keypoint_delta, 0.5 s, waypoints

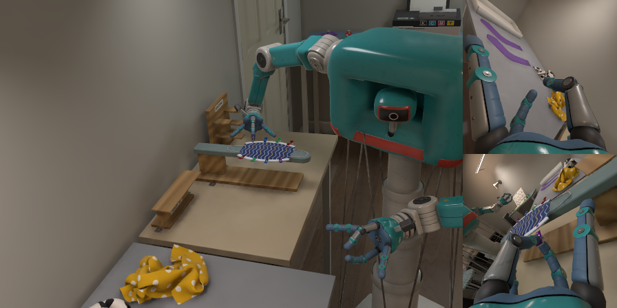R -4 861 1722, -5 12 -99, -7 99 12, 0, tips 0 -8 122, 80 0 121, 0 6 121, -80 0 121. L 187 743 871, -91 9 -41, -9 -100 -3, 18, tips 0 16 123, 95 0 110, 0 -16 123, -96 0 109. Base. Camera 988, -5 48 88, 99 10 0

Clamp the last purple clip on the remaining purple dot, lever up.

R499499491501505501501496500t500523482i504500497m500473478r496500497 L500500500500496500500505500t500500500i502500498m500500500r500500500 B500500500
